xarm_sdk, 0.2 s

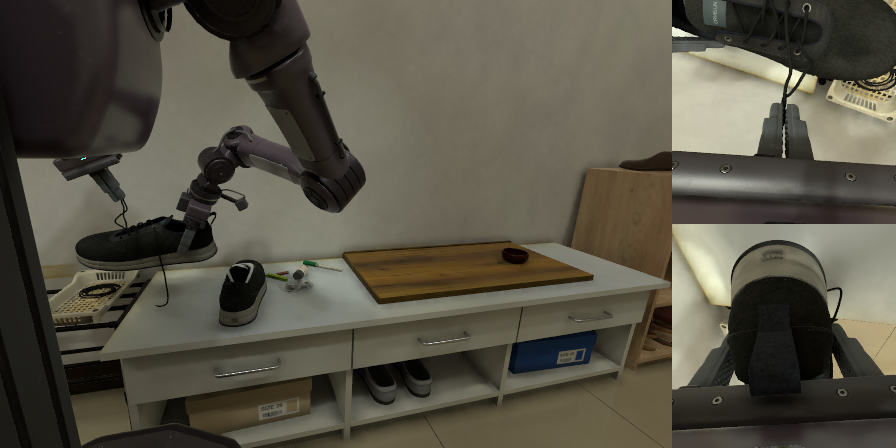R 489 -74 568, 24 42 -88, -97 0 -26, 81. L 529 74 674, 32 -34 -89, 0 93 -36, 3. Base. Camera -331 -235 808, 93 -25 -25, -25 -97 2
right.set_servo_cartesian([489.1, -74.1, 567.9, -163.5, 24.0, -83.1])
right.set_gripper_position(628)
left.set_servo_cartesian([529.1, 73.6, 674.1, -158.1, 17.3, -173.3])
left.set_gripper_position(20)
base.move(0.0, 0.0, 0.0)

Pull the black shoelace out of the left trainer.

right.set_servo_cartesian([488.9, -73.8, 569.4, -163.3, 24.5, -83.0])
right.set_gripper_position(552)
left.set_servo_cartesian([549.9, 62.3, 662.6, -158.0, 17.5, -173.2])
left.set_gripper_position(30)
base.move(-0.1, -0.2, 0.0)
